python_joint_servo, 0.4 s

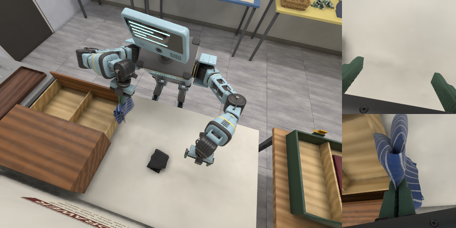R joints 152 28 -81 100 99 -111 74, 501 -137 254, 28 -17 -95, 6 99 -16, 3. L joints 141 39 -97 65 -80 97 -157, 640 329 125, 1 -1 -100, 5 100 -1, 110. Torso joints 276. Base. Camera 902 226 969, -50 -11 -86, -29 96 5
right.servo_j([2.648, 0.491, -1.409, 1.753, 1.727, -1.941, 1.294])
right.gripper.move(0.003)
left.servo_j([2.469, 0.680, -1.701, 1.141, -1.388, 1.696, -2.732])
left.gripper.move(0.110)
torso.move(0.276)
base.move(0.000, 0.000, 0.000)

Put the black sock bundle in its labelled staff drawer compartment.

right.servo_j([2.650, 0.488, -1.411, 1.755, 1.723, -1.943, 1.295])
right.gripper.move(0.000)
base.move(0.007, -0.065, 0.002)
